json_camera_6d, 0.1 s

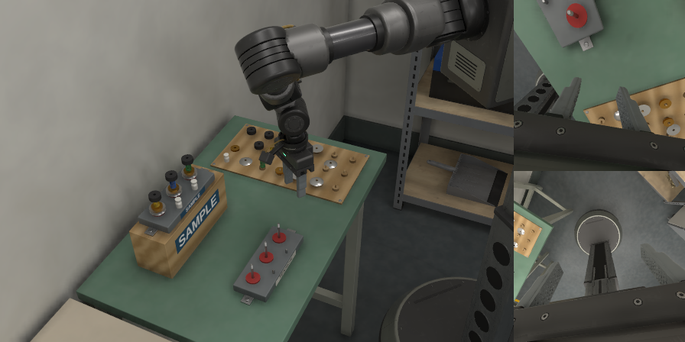R 589 -497 1556, 5 77 64, 93 -28 26, 110. L 93 35 1535, 7 77 63, -46 -54 71, 50. Base. Camera 1125, -5 -77 -64
{"right": {"position": [0.589, -0.497, 1.556], "rotation": [-0.373, -0.580, 0.724, 0.926, -0.278, 0.255], "gripper": 0.110}, "left": {"position": [0.093, 0.035, 1.535], "rotation": [-0.885, 0.336, -0.321, -0.460, -0.535, 0.708], "gripper": 0.050}, "base": [0.000, 0.000, 0.000]}

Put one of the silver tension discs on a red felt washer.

{"right": {"position": [0.589, -0.497, 1.555], "rotation": [-0.374, -0.580, 0.724, 0.926, -0.278, 0.256], "gripper": 0.110}, "left": {"position": [0.121, 0.001, 1.577], "rotation": [-0.901, 0.313, -0.300, -0.429, -0.552, 0.715], "gripper": 0.050}, "base": [0.000, 0.000, 0.001]}
